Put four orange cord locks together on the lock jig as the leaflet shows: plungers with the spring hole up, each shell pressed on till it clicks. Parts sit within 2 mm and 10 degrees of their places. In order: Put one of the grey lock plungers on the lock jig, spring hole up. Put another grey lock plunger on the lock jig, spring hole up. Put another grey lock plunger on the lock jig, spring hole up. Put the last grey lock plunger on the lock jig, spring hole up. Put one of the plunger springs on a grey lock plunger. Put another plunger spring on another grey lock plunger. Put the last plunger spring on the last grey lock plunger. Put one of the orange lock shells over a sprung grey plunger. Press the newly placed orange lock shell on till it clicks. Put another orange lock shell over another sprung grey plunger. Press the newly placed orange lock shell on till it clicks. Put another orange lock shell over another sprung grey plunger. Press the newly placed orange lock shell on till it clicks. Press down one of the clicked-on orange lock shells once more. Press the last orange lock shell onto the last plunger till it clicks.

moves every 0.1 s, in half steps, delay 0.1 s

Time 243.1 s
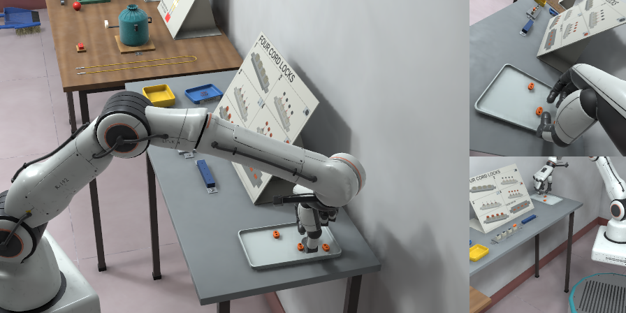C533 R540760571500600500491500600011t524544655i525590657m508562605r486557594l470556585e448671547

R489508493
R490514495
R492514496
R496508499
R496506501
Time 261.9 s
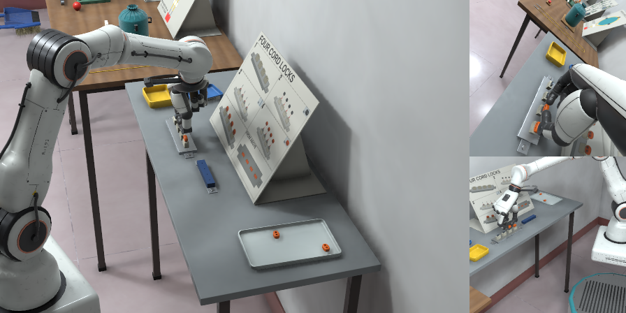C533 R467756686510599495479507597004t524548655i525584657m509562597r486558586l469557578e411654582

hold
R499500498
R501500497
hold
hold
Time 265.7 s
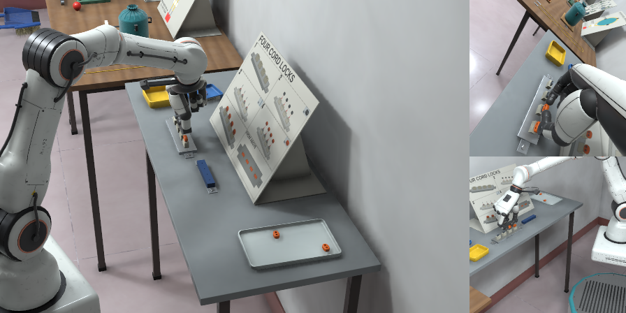C533 R467756686512599496479507598004t525548655i525583657m509562597r486558586l469557578e411654582

R499496496
R499494498
R499494498
R501496497
R501498497
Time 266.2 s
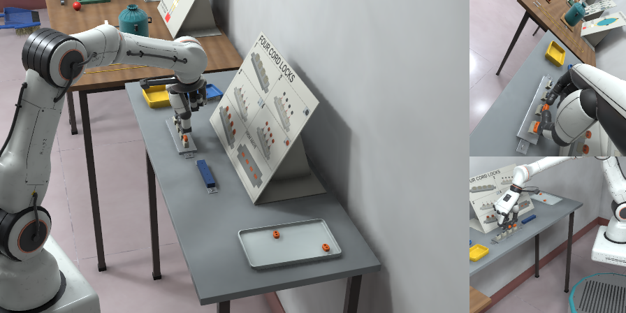C533 R467755686512599496479507598004t525548655i525583657m509562597r486558586l469557578e410654582

hold
R499500498
R499500498
R499500498
hold
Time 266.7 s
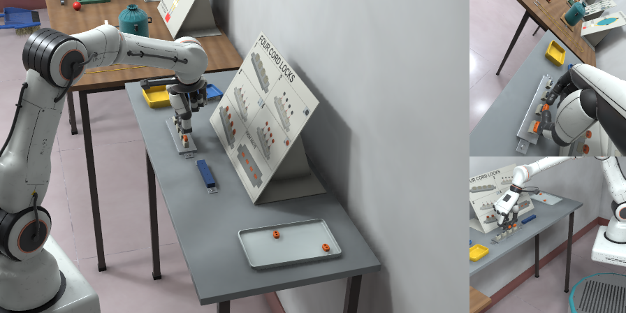C533 R468756686512599496479507598004t525548655i525583657m509562597r486558586l469557578e411654582

R499500498
hold
hold
hold
hold
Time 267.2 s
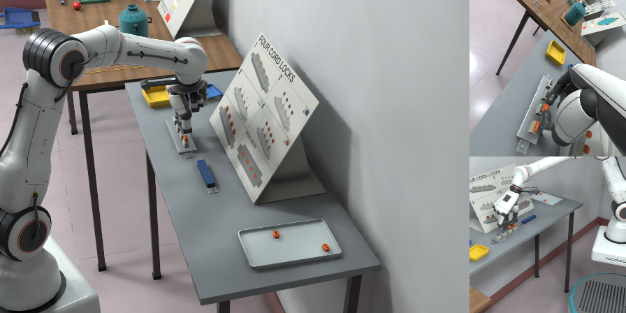C533 R468756686512599496479507598004t524548655i525583657m509562597r486558586l469557578e411654582

hold
hold
hold
hold
hold
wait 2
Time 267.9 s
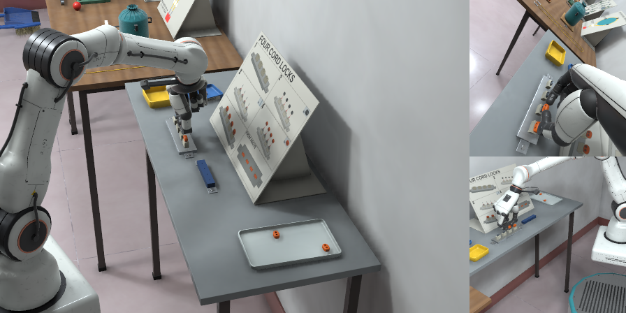C533 R468756686512599496479507598004t524548655i525583657m509562597r486558586l469557578e411654582

R499496498
R499494498
R499494496499500498500
R499494496499500492500
R495496497497500484500
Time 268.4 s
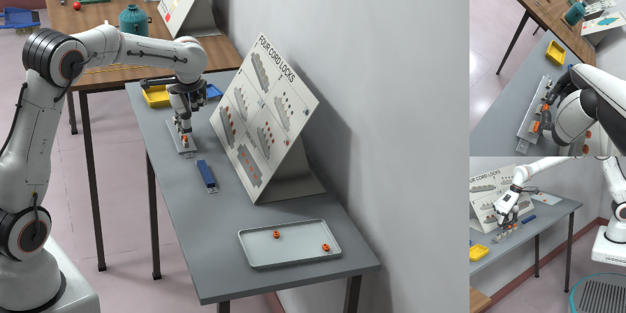C533 R468755686514599495480508598004t525548655i525583657m509562597r486558586l469557578e410654582

R493498498496500476500
R493498498496500474500
R495496497496500480500
R495498497499500490500
hold
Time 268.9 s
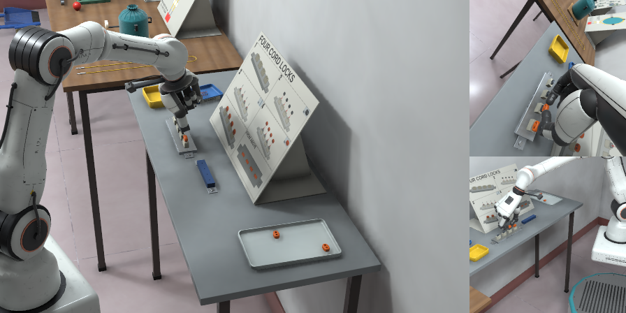C533 R467755686531595492482514597004t525548655i525583657m509562597r486558586l469557578e405652580

R499498498
R499500498
R501502497
hold
R499500498
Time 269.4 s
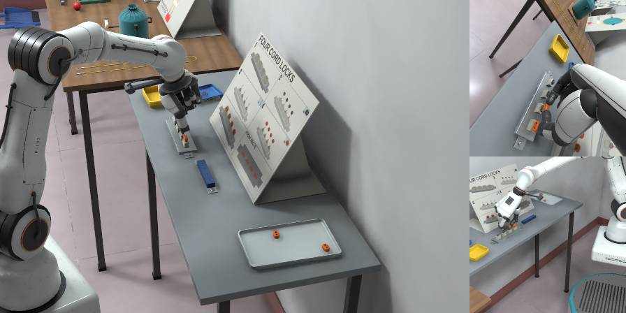C533 R467756686531595492482514597004t524548655i525583657m509562597r486558586l469557578e405652580

hold
R499498498
hold
hold
hold
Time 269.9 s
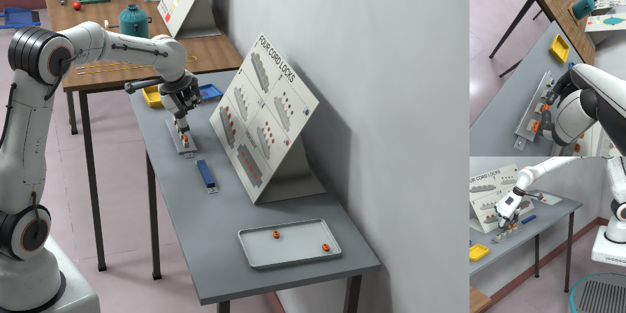C533 R467756686531595492482514597004t524548655i525583657m509562597r486558586l469557578e405652580

hold
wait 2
R499496498
hold
R499494498
hold
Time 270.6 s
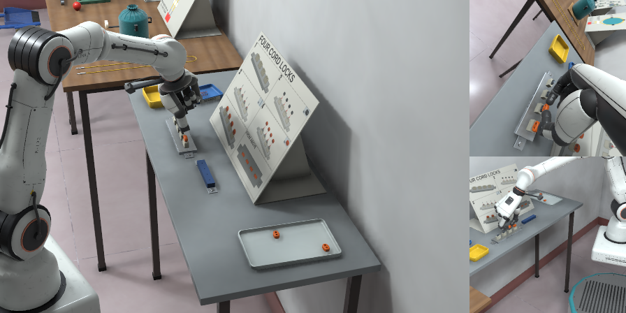C533 R467755686531595492482514597004t524548655i525583657m509562597r486558586l469557578e405652580

hold
R499500498
hold
R501500497
R501500497
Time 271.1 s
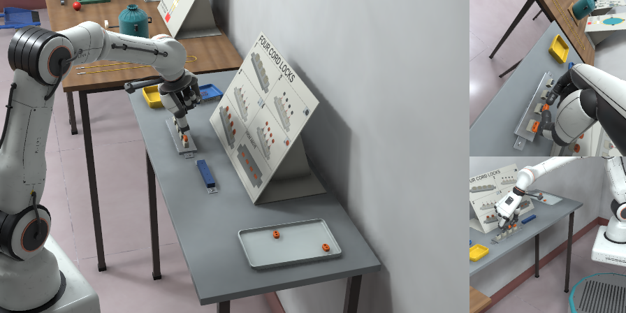C533 R467755686531595492482514597004t524548655i525583657m509562597r486558586l469557578e405652580

hold
R499500498
hold
R499502496
R499498498
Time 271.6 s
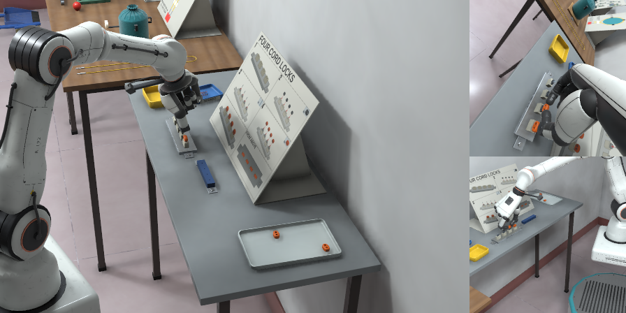C533 R467756686531595492482514597004t524548655i525583657m509562597r486558586l469557578e405652580

hold
hold
hold
hold
hold
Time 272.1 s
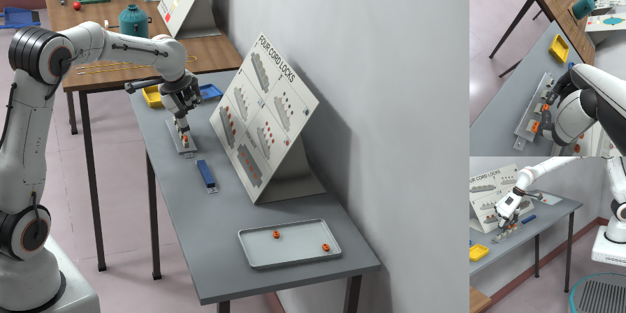C533 R467756686531595492482514597004t524548655i525583657m509562597r486558586l469557578e405652580

hold
hold
R499496496
R501494496
hold
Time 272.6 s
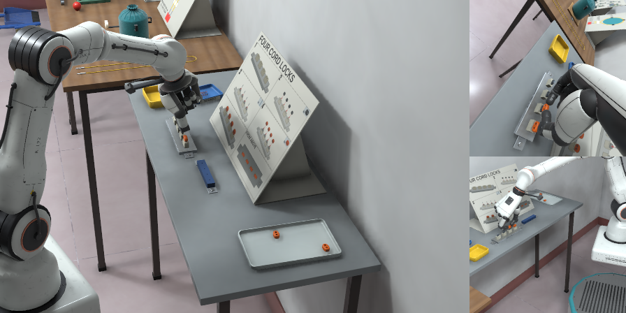C533 R467755686531595492482514597004t524548655i525583657m509562597r486558586l469557578e405652580

R503496497
R501498497
hold
R499500498
hold
R501500497
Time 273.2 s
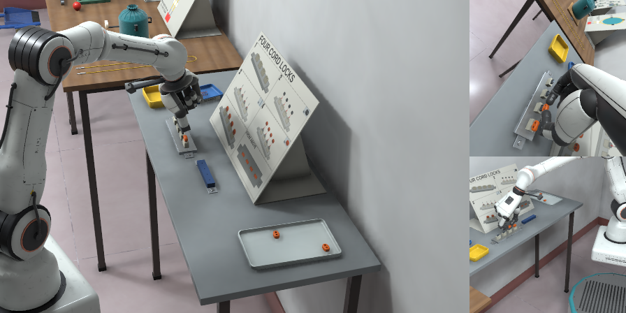C533 R468755686531595492482514597004t524548655i525583657m509562597r486558586l469557578e405652580

R501500497
R499500498
R499500498
hold
R499498498
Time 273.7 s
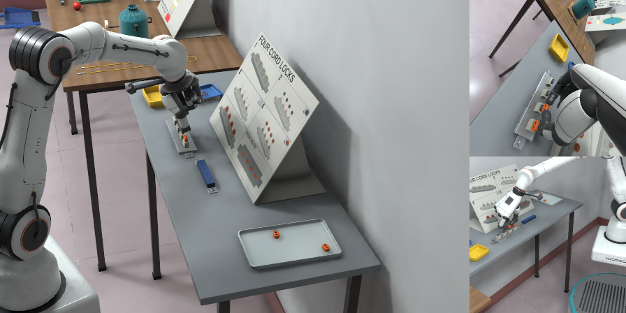C533 R468756686531595492482514597004t524548655i525583657m509562597r486558586l469557578e405652580

hold
hold
hold
hold
hold
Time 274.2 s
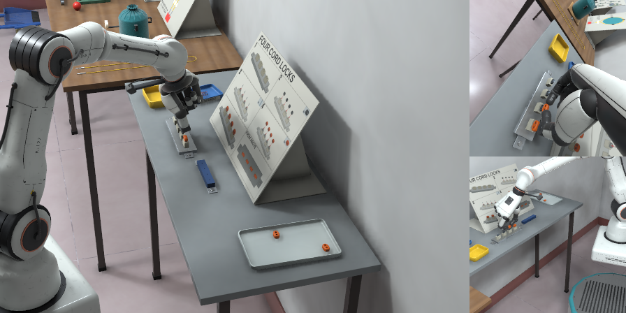C533 R468756686531595492482514597004t524548655i525583657m509562597r486558586l469557578e405652580

hold
hold
hold
hold
R499496498
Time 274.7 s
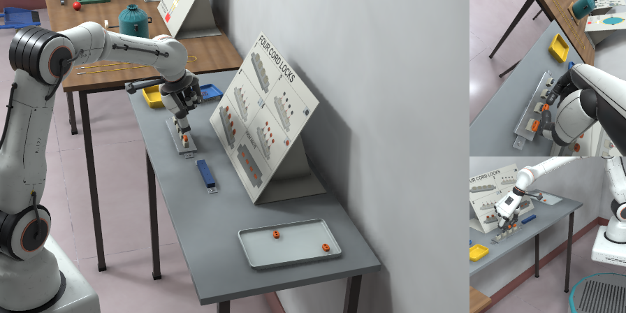C533 R468756686531595492482514597004t524548655i525583657m509562597r486558586l469557578e405652580

R497494497
R495494497
R495496497
R497500497
hold
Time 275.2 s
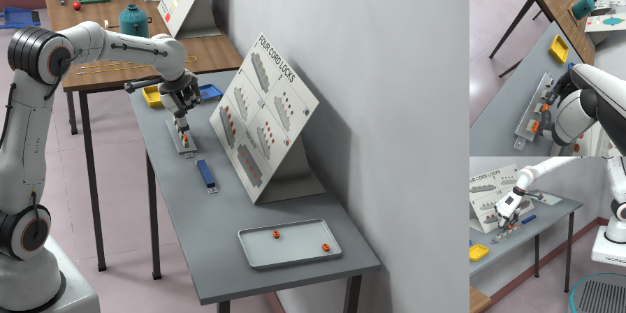C533 R467755686531595492482514597004t524548655i525583657m509562597r486558586l469557578e405652580

R501500497
R501500497
hold
R499500498
R499502498
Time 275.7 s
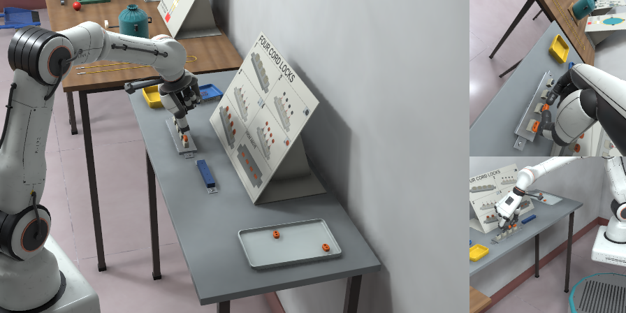C533 R467756686531595492482514597004t524548655i525583657m509562597r486558586l469557578e405652580

R499498498
hold
hold
hold
hold
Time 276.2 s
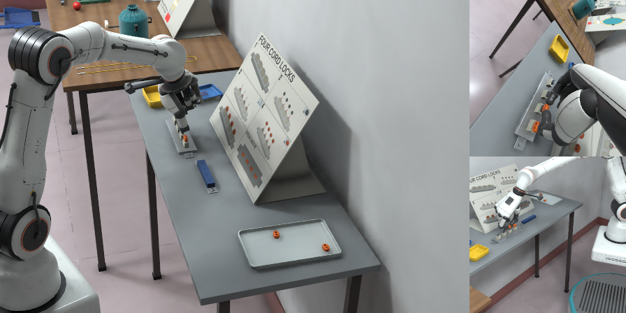C533 R467756686531595492482514597004t524548655i525583657m509562597r486558586l469557578e405652580

hold
hold
R501496497
R502496499494504502500
R503496501489506504500
R503498501491504503500
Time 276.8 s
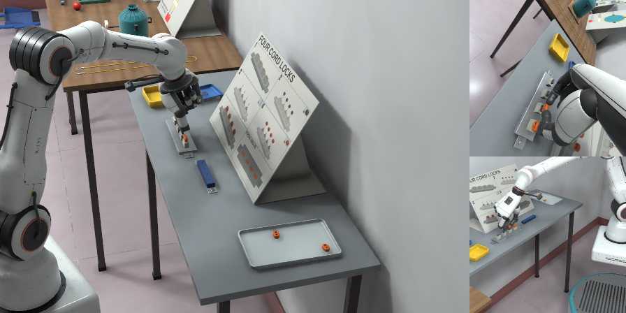C533 R467755686529595487484518597004t524548655i525583657m509562597r486558586l469557578e406653582

R501498497496502501500
hold
hold
R499498498
hold
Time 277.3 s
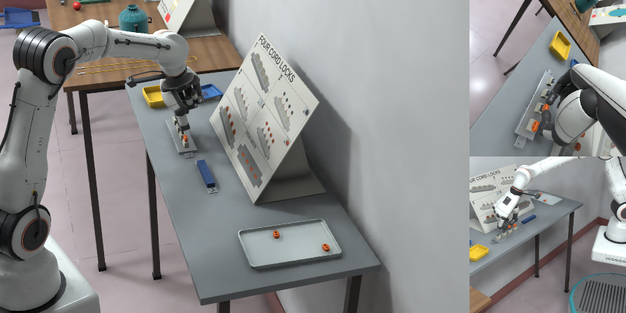C533 R468755686528595485484520597004t524548655i525583657m509562597r486558586l469557578e406653583

hold
R497498499
hold
hold
hold
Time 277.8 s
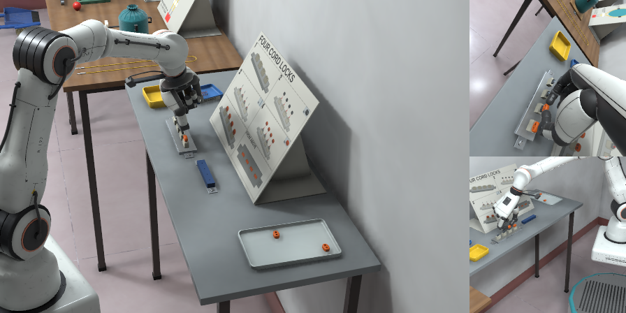C533 R467755686528595485484520597004t524548655i525583657m509562597r486558586l469557578e406653583

R501498497498498507500
R504498499497496516500
R506498500496498520500
R506500498494500521500
R506500498496500518500
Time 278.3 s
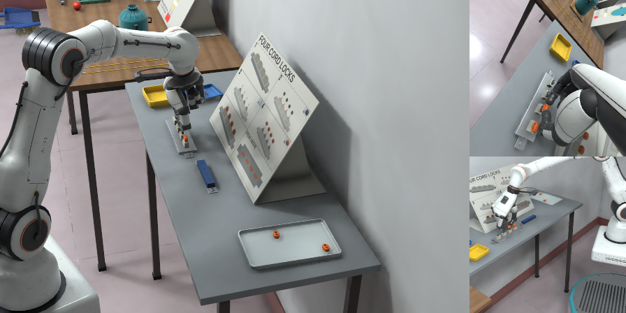C533 R468756686516597483480521596004t524548655i525583657m509562597r486558586l469557578e411656587

R504500499497500516500
hold
R501500497
hold
hold
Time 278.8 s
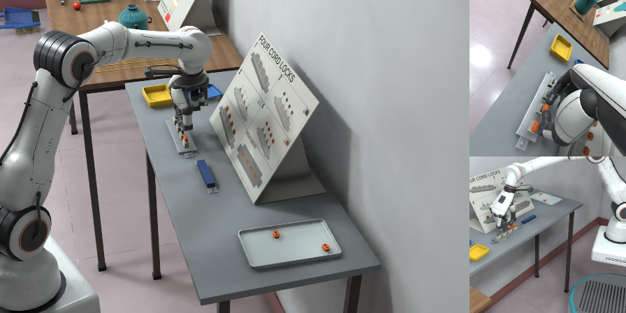C533 R468756686509598481479521596004t524548655i525583657m509562597r486558586l469557578e414658589

hold
hold
hold
hold
R499498496504504501500
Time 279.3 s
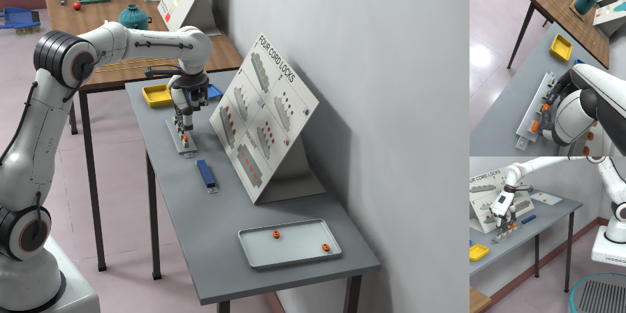C533 R468756686509598481479521596004t524548655i525583657m509562597r486558586l469557578e414658589

R499498496509506503500
R500498494515506506500
R500498494518504504500
R500498494518504503500
R501498496514504504500
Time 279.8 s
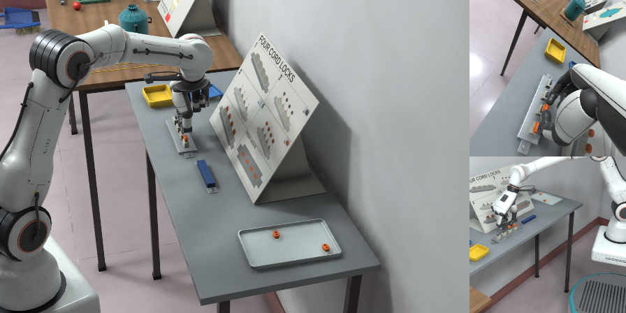C533 R468756686506600493483508598004t524548655i525583657m509562597r486558586l469557578e413655584

R499498496
hold
hold
hold
hold
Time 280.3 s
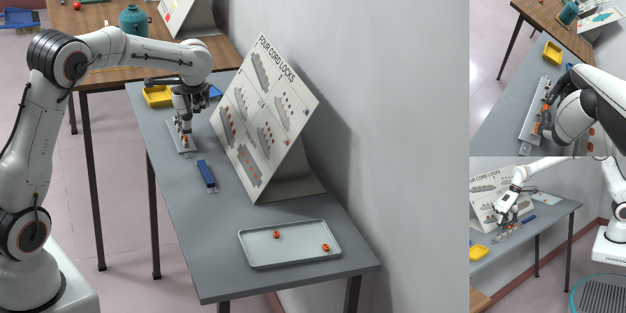C533 R468756686504600496484504599004t524548655i525583657m509562597r486558586l469557578e412655583

R499498496501500497500
R499500496504500492500
R497500497504500488500
R495500497503500484500
R495498497503500482500
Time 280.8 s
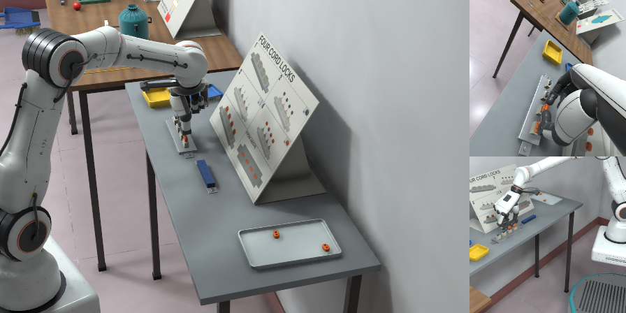C533 R468757686512599499484503599004t524548655i525583657m509562597r486558586l469557578e410653581

R494498496502498480500
R495498497504498480500
R495500497504500486500
R497498497502500493500
R501498497
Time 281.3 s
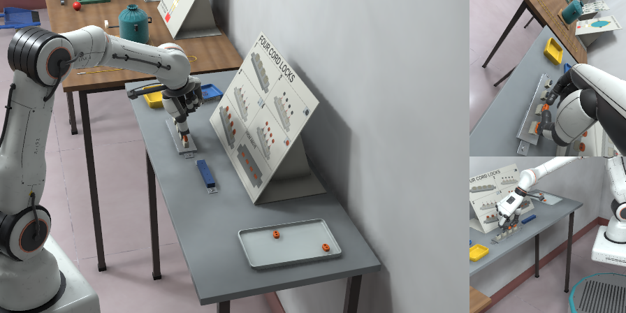C533 R467757686526597501484503599004t524548655i525583657m509562597r486558586l469557578e405651577

hold
hold
hold
Rt500503499i500499500
Rt500501500
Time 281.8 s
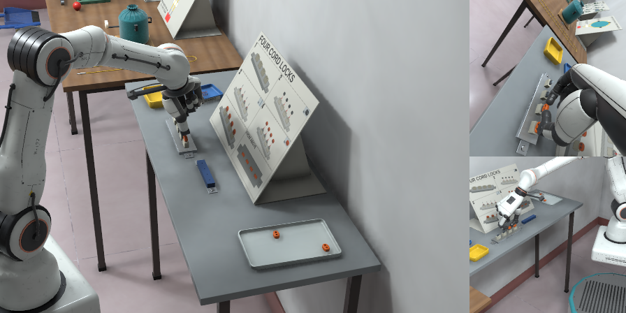C533 R468757686526597501484504599003t524548655i525583657m509562597r486558586l469557578e405651578

Rt500499500i500501500
Rt500498500
Rt500497500i500502500
Rt500498500i499503500m500500502r500500502l500500501
Rt500500499m500500503r500500503l500499503
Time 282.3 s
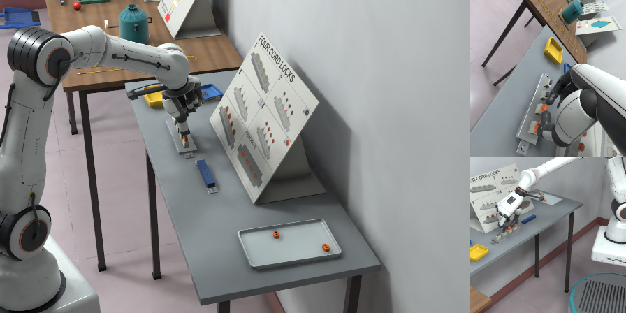C533 R468757686526597501484504599007t524545655i525586657m509562598r486558587l469557578e405651578

Ri500501499m500499505r500498504l501498504
Rt500501500m500499504r500499504l501498504
R499494498m500500503l500500503
R499488498m500501503r500500503l500500502
R499484498
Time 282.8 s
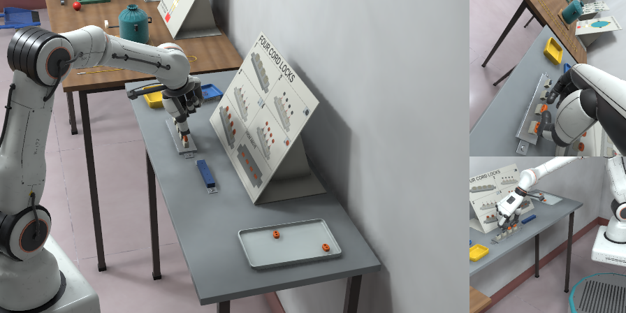C533 R467756686526597501484504599007t524546655i525587657m509561604r486557592l469556584e405651577

R499482496
hold
R499494498
hold
hold
R501490497499498504500t500503500i500497500
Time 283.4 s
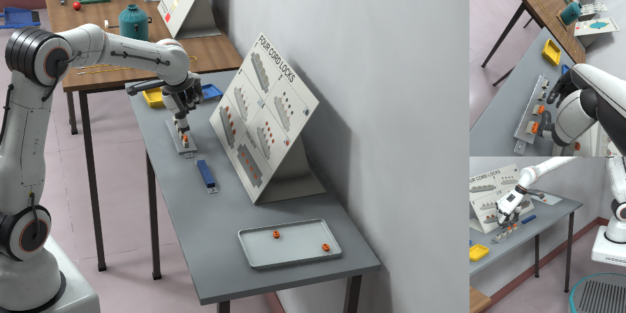C533 R467754686526597501484504599007t524546655i525587657m509561605r486557594l470555584e404651577

R503482495499496511500t500505500i500495500
R504490492499492523500
R504504492499488534500t500503500i501495500
R506512494498488532500t500503500
R505510496497492524500t500498500i500499500
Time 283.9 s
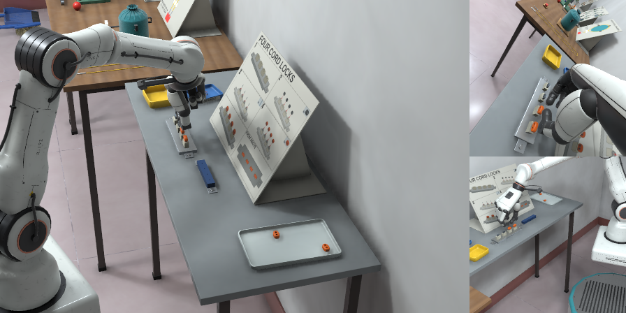C533 R467753685508600501476501597000t524551655i526582657m509561605r486557594l470555584e412654581

R501510497t500501499i500497499m500500498r500501498l501501499
R499510498t500501500i500499500m500500501r500501500l501500500
R499506498t500502499i500498499m500501500
R499506498t500502499i500498499m500500498r500500497l500500498
R499506498t500501500i499500500m500500501r500500501l500500501
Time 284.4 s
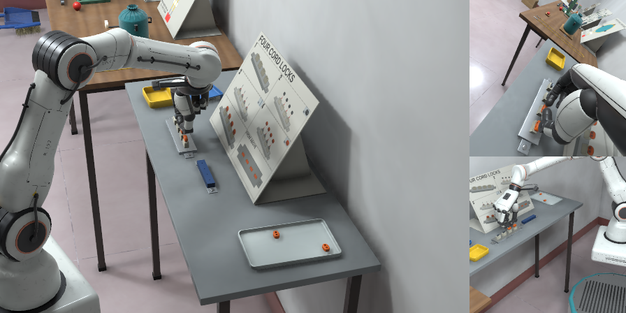C533 R467756685500600500474500597000t524553654i526579656m509562604r486557593l470555584e415656583

R499506498i500501501l500500501
R499504496
R499504496
R497504499
R498504501
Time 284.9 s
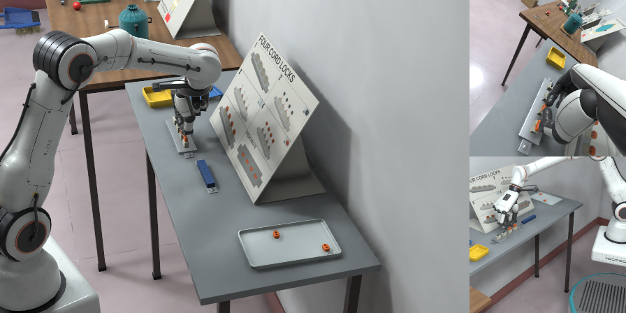C533 R467756685500600500474500597000t524554654i526579656m509561605r486557594l470555585e415656584

R499504503
R497504503
Ri499502502
hold
Rt501502501
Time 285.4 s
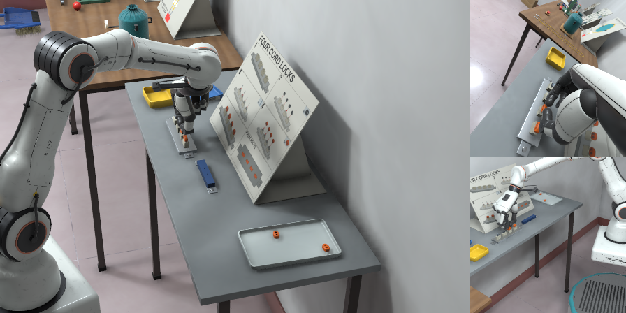C533 R467756686500600500474500597000t524553654i526579656m509561605r486557594l470555585e415656584

hold
hold
hold
R499504496t501498500i499504500
R498504494t501492500i498510500
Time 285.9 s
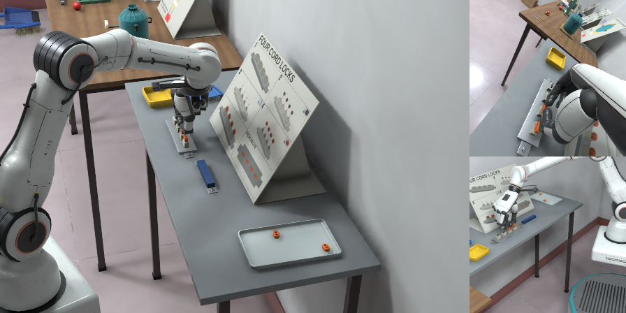C533 R467756686500600500474500597000t524553655i526580657m509561606r486557594l470555585e415656584

R500502494t501489500i498512500
R500496494t501490501i499506500
R501490496t500497500i500500499
R499490496t499501500
R499488498
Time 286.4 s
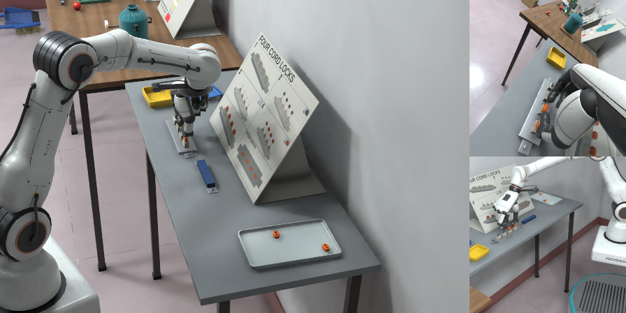C533 R467756685500600500474500597012t525542655i524591657m509561606r486557594l470555585e415656583

R499486498i500499500
R499484498i500499500
R499482498
R499480498
R499482496
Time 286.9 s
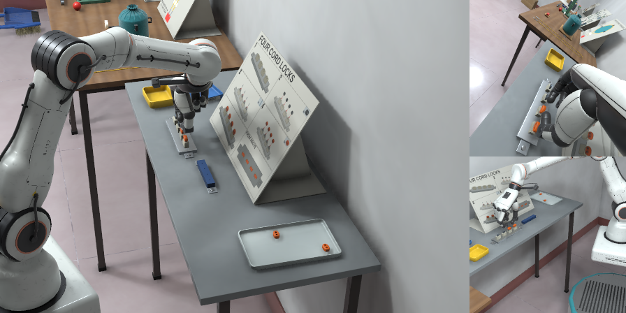C533 R467753686500600500474500597010t524544655i525590657m509561605r486557594l470555585e414655583

R499488496
hold
hold
R499498498
Rm499495499
Rm499501506
